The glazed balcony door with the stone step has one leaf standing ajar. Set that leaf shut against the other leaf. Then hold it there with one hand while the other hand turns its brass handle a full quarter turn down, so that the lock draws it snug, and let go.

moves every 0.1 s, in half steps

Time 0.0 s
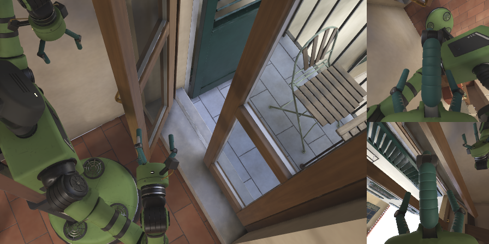C569 R485730325491507599401495491102e482795256 L416725391500600500550500414102e371704432

R500500500500500500469 L500500500500500500460
R500502503502498504500 L504508504501496499460
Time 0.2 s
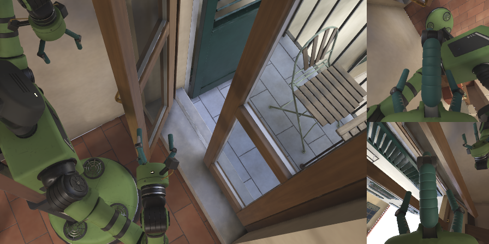C569 R485730325491507599401495491091e482795256 L416725392500600500550500414100e371704432

R500506506502498510500 L509522511504492498460
R502514513507496519500 L518544522510484495460
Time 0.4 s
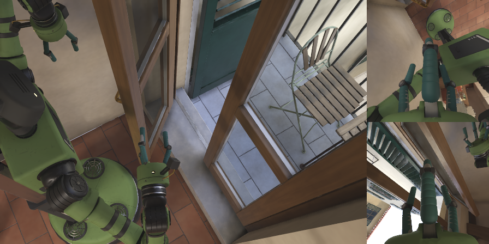C569 R485731326490505599401492490071e482796256 L417728392501600501553501415056e371704432

R505522518509494529500 L526562531512476492460
R507528525511490539500 L535578539516470488460e488518519
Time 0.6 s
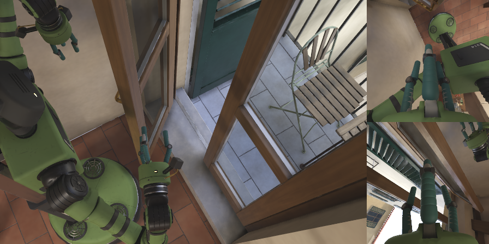C569 R485733327487501599402483488071e481799258 L420734395503600506560503420031e371706434

R507532528513488546500 L539588546518468486465e490516518
R507534531516488549500 L541590547519468485500
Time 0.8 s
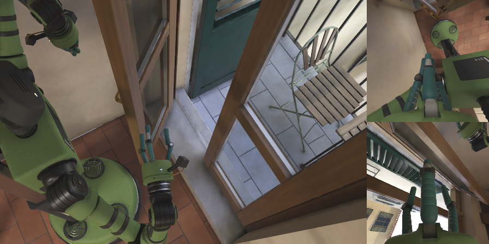C569 R486736330483495598406469483071e479804260 L423742400507599512568505427004e370707436

R507536528514488550500 L539588546519468485500
R507536528514488550500 L539584543517470483500
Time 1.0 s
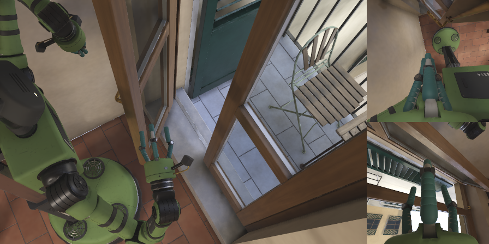C569 R487739333481487597413456478071e475810263 L427750404510598519575505434004e370709437

R509534526514486550500 L538580542517472483500
R509534526514486550500 L538574539516476482500e509510508
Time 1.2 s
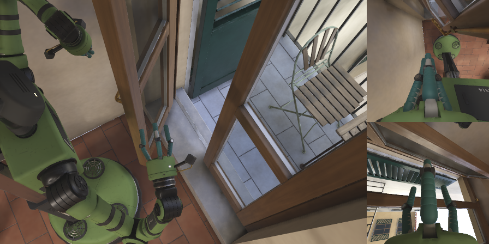C569 R487742335480480596422444472071e472815266 L430757407513596525581505441004e371710439

R509534526514488550500 L536572538515480484500e510508506
R507534525514488550500 L536568535513482482500
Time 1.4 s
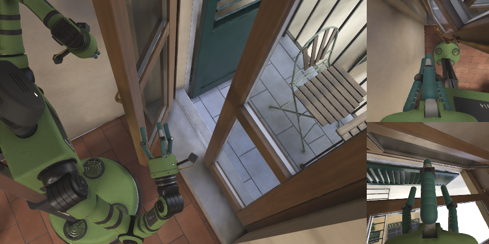C569 R488745338480472594433434466071e467820268 L434764411516594530584503446004e372711439

R506532524514488550500 L535566533513484482500
R508532524514488550500 L536562532513488479500
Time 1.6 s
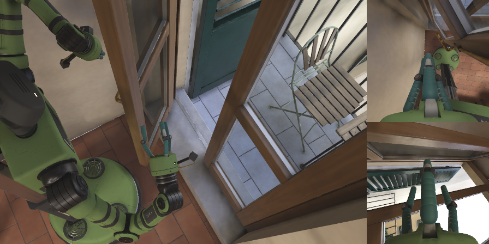C569 R489748340481465592446426460071e463824271 L437770414519592535587500451004e373712440

R508534524514488550500 L536560532513492479500
R510534522516488552500 L536560529512494481500
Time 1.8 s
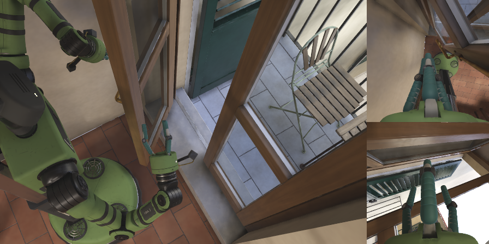C569 R490751342484458589460421455071e458828273 L440775417524589539588497453004e375713441

R508534521516488552500 L534558528512496481500e523514507
R508534521514488550500 L536558526510498480500e525514508
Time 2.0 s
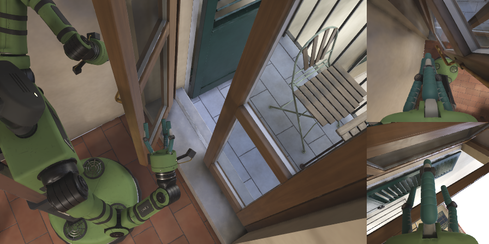C569 R490755344488451586475418449071e452831276 L444781419529586543589493454004e378715442

R508534521516488549500 L536556526510502480500
R508534521516488549500 L535556523510504480500
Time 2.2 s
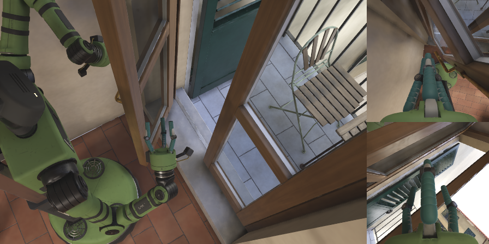C569 R491758346493445583489417445071e447833278 L447786422534582545588489453004e380716443

R508534521514488550500e441520530 L537558522510506480500
R510534519514486550500e442518526 L538558520509510478500
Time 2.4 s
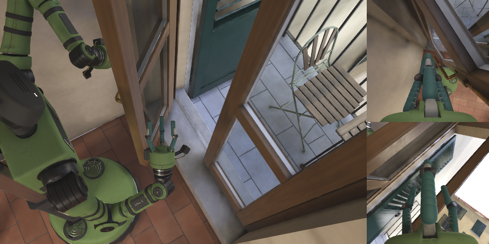C569 R492761348498441580505420441071e441835281 L450791424540579547586485451004e383719444

R508532518514486550500 L541558520509512478500e526558531
R507530517513488546500 L538554518507514480500e519574539
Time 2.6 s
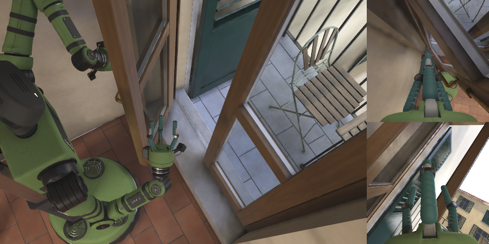C569 R493764349504437578520424438071e436836283 L454796425547575547583481447004e386723447

R506526514511490539500 L534548516506514484500e512578538
R506520511509494529500 L526536513504512487500e503560527
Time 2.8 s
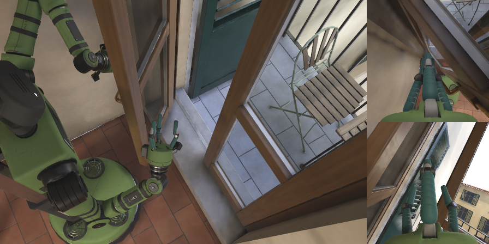C569 R493766350510435576530430436071e432837284 L457801427553572546580478444004e387730450

R505514507505496521500 L516526509504508490500e501540517
R502508504503498511500 L510514504e502524510
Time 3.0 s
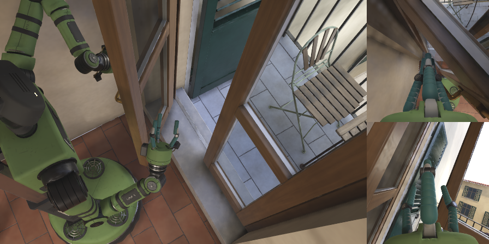C569 R494767351513435575535433435071e429837285 L458803428556570545578476442004e387734452

R500504500 Le502510504
hold
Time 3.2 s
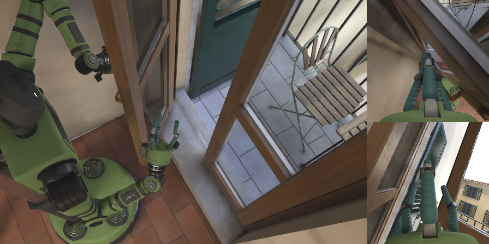C569 R494767351513434574536433435071e429837285 L459803427556569546577476441004e388736452

L500500500
hold
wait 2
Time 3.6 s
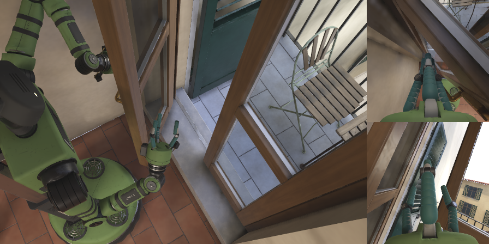C569 R494768351513434574536433435071e429838285 L459803427556569546577476441004e388736452

R501502501500498506500 L505500497500502500500
R503506503500496508500 L514500494
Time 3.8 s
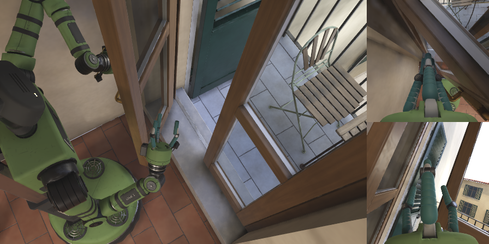C569 R494768351514435574537434435071e429838285 L459803427556569545577476441004e388736452

R505510507501494514500 L526502489501504499500
R509514511502492518500 L540502482501506499500
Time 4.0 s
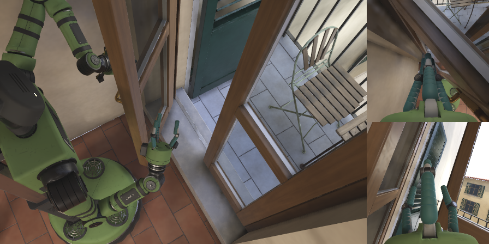C569 R494769352515435574541436435071e428837285 L461803426557569545576476440004e390736452

R512520513504490525500 L557502478501508499500
R514526518506488529500 L574500477501510499500
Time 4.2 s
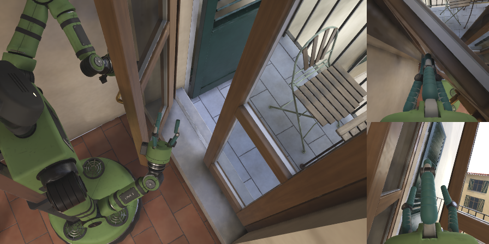C569 R494770353518435574548440436071e428837285 L465803425558568545576476439003e393735451

R518532522506486535500 L600502472500516497500
R527540524507486541500 L619502472500516497500e565498469
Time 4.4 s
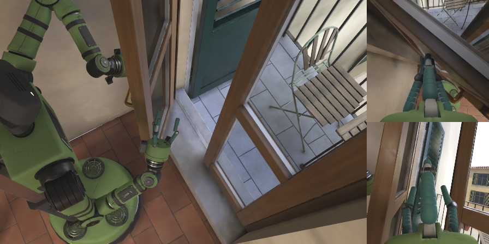C569 R495773356522436574557447437071e426838285 L473803423560568542573476436003e399735448

R533548526507486546500 L629502476500516497500
R530554535506486551500 L628502483500518497500
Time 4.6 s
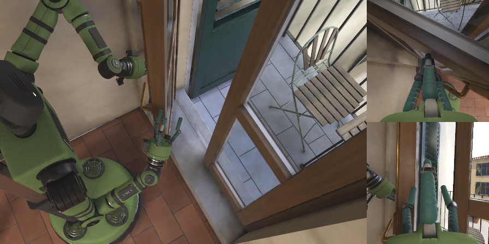C569 R498777358528438573567458439071e425838285 L484804421562568540570475433003e404735446

R527558542506486553500 L621500490501518496500
R523562550507486555500 L612498501501516496500
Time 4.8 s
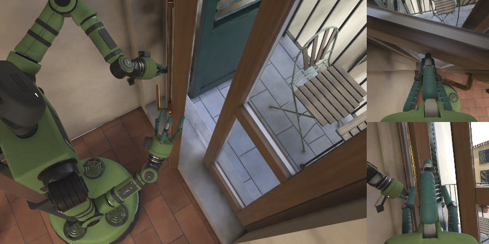C569 R501783362535442573576471441071e424838285 L495804420565567536566475429004e409736443

R523568555508488558500 L605498511501514496500
R526574564506490559500 L599498518501514496500
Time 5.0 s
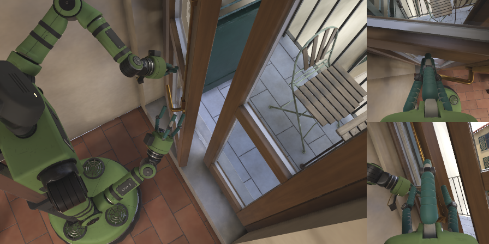C569 R502789367542446573582487444071e423838287 L504804421567566534563474426003e414738441

R531580570502494561500 L590500522503512497500
R537586579501496559500 L585500522501512499500
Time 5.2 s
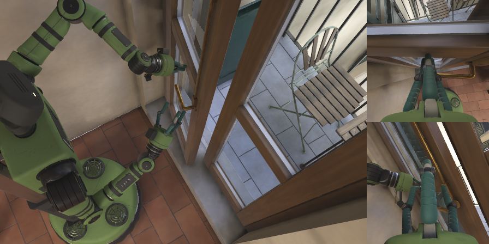C569 R505796374550454574584503445071e424838288 L512804423569565532560475424003e417740439

R540592584499498561500 L574500523501510499500e529512480
R544592592498500560500 L564500522500508497500e524510482
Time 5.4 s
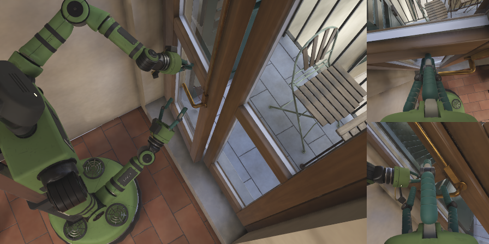C569 R509804382557464574582519446071e426838290 L519804425570565530557474422004e419741437

R548590599496504558500 L551500521500506497500
R554584605493506556500 L541500520501504499500
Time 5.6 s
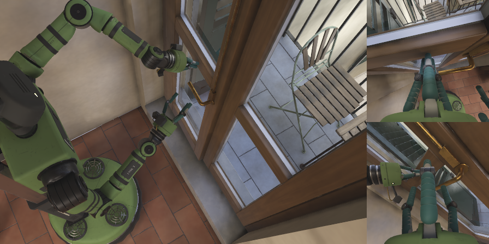C569 R513812390564476573576533445071e431837294 L523804427571565529556474421004e421742436

R561574606493508550500e590480564 L531500517501504499500
R567562602491508543500e591470573 L522500514500504500500
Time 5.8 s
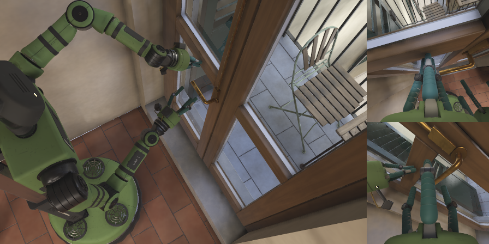C569 R519819400568487572569543442071e438836300 L526804428571565528555474420004e423743435

R565544587492506533500e576466574 L518500510
R557526572493504523500 L515500508
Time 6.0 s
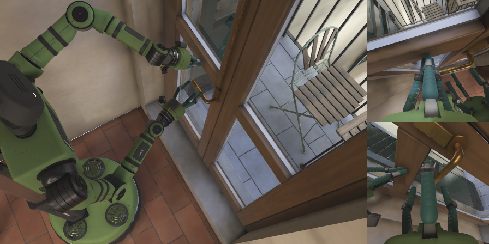C569 R524822408570495571564548440071e445833307 L526803429571565527554474420003e423744434

R545514551495502514500 L516502509501500499500
R537508536496502507500
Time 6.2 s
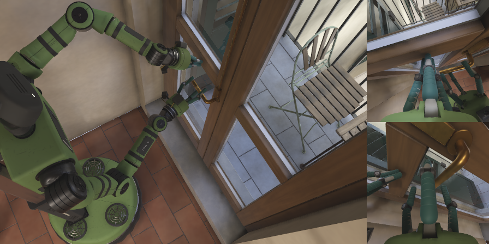C569 R527823412571499570561550439071e449830313 L526803429571565527554474420003e424744434

R525506520 L518502510
hold
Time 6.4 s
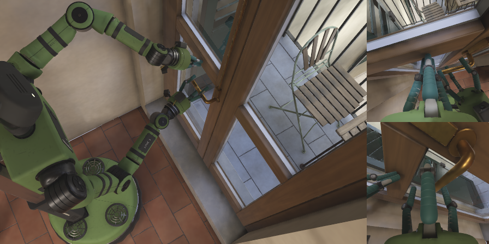C569 R529823413571499570561550438071e450829315 L526803429571565527554474420003e424744434

R510504504499500501500
R509504502
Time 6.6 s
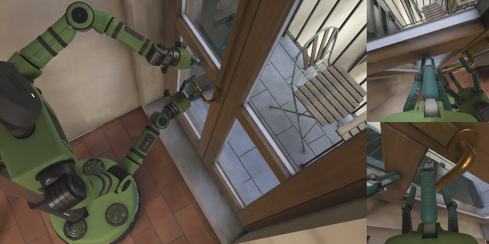C569 R529823413571500570561550438071e451829315 L526803429571565527554474420003e424744434

hold
R509508502499500501460
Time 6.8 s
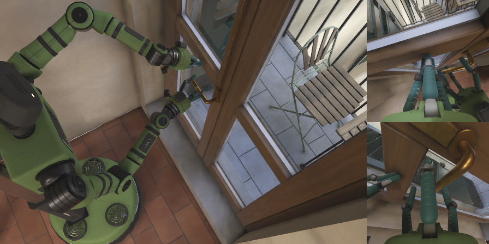C569 R529823413571500570561550438071e451829315 L526803429571565527554474420003e424744434

R510512504499500501460
R510516506499500501460
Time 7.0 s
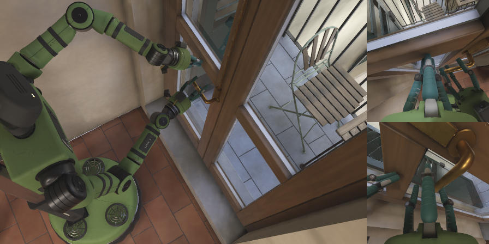C569 R529823413571500570561550438042e451829315 L526803429571565527554474420003e424744434

R510518506500500500460
R510512506499500499468
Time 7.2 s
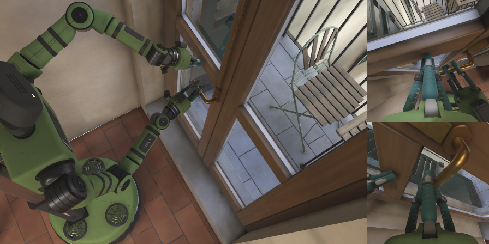C569 R529825413571501570561550438024e450829316 L526803429571565527554474420003e424744434

R510510506490500494500
R510520506479500487500
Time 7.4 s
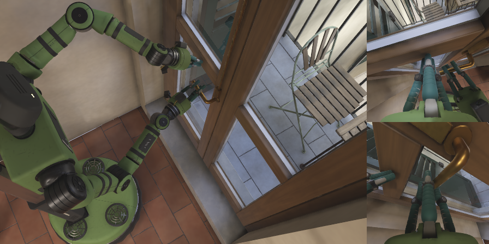C569 R529826413571501570561547436024e450829316 L526803429571565527554474420003e424744434

R510534504463500478500
R513546501449500470500
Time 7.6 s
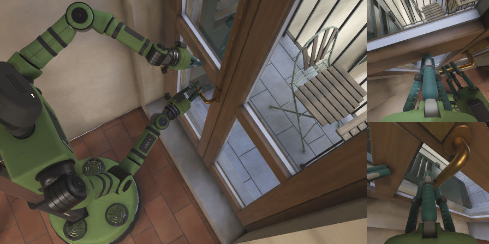C569 R529828413572504570564536432024e451829315 L526803429571565527554474420003e424744434

R515552495440500465500
R518554492437500463500e550486474
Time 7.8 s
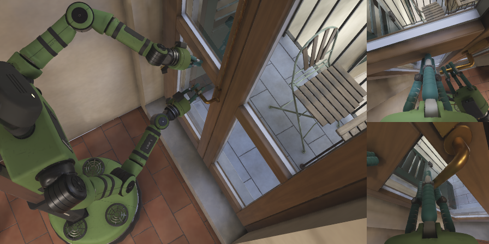C569 R529832413573509568567516427024e454828313 L526803429571565527554474420003e424744434

R520552486437500463500e550484474
R524550482435500461500e544482478
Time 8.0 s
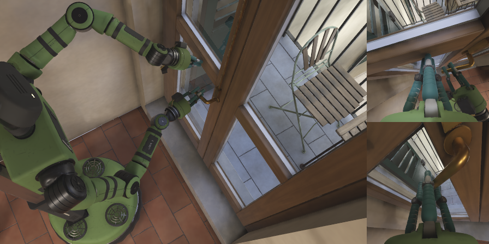C569 R530836411574513566567494426024e459827311 L526803429571565527554474420003e424744434

R527546479437498463500
R528542474436500464500
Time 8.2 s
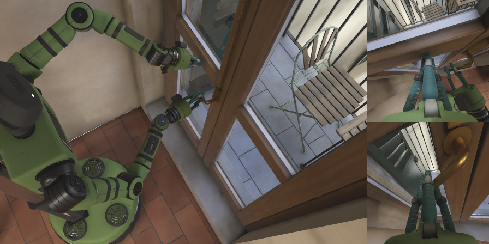C569 R532840409576517563565473429024e462825309 L526803429571565527554474420003e424744434

R531538471436500464500
R532534467436500464500
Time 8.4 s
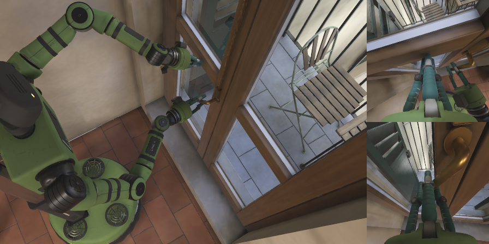C569 R533843406578520560561454436024e464824308 L526803429571565527554474420003e424744434

R535530464435500461500
R536524463437500463500
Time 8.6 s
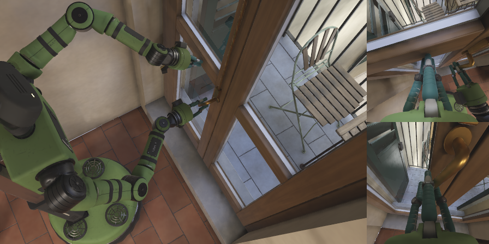C569 R535845402580522556555436447024e467823306 L526803429571565527554474420003e424744434

R535518464441500467500
R532512470450500472500
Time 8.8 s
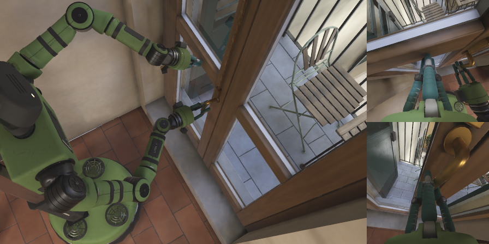C569 R537846399582524552548422459024e469822305 L526803429571565527554474420003e424744434

R527508479463500478500
R523506486475500486500
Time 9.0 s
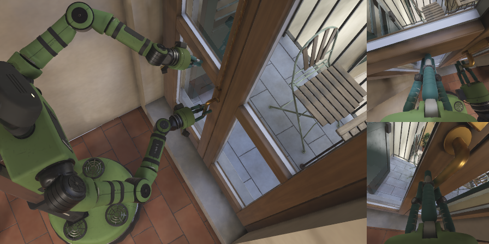C569 R538846397584524549543416467024e470821304 L526803429571565527554474420003e424744434

hold
R513504501497500497500
hold
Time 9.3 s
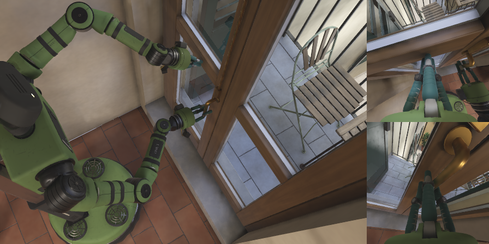C569 R538846397584524549543415468024e470821304 L526803429571565527554474420003e424744434

hold
hold
R513504501497500500540 L506502505501500499540
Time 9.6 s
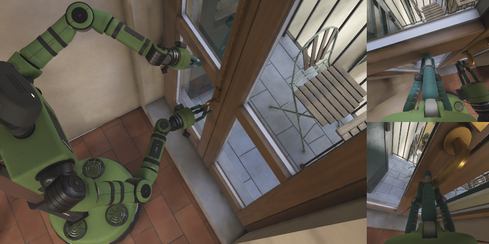C569 R538846397584524549543415468024e470821304 L526803429571565527554474420003e424744434

R510504498497500500540 L492502500501500499540
R505504497497500500540 L470502492500500500540
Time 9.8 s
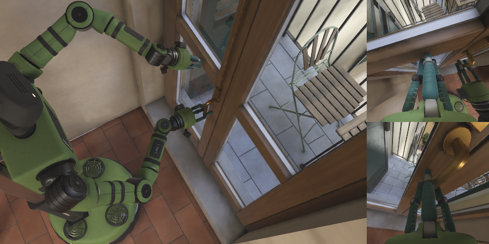C569 R539846397584524549543415469040e471821303 L526804429571565527554474420026e423744435

R491504495499500499531e501500490 L452496484499500499527
R471500485e497506479 L436492478
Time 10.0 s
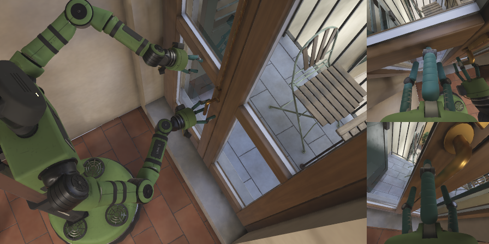C569 R540847397584524549543415469071e471821303 L523804428571565527553474420054e420742437

R455498473 L429494474
R437500460 L431494476
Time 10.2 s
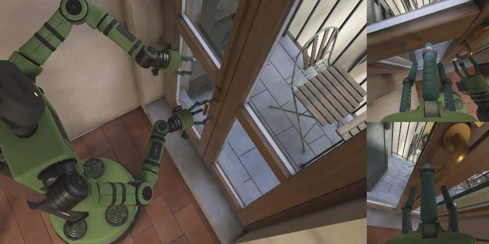C569 R536847395584524549542415469071e470822300 L516803425572564526553473420055e417741440

R428500452 L435494477
R423502445 L442494481
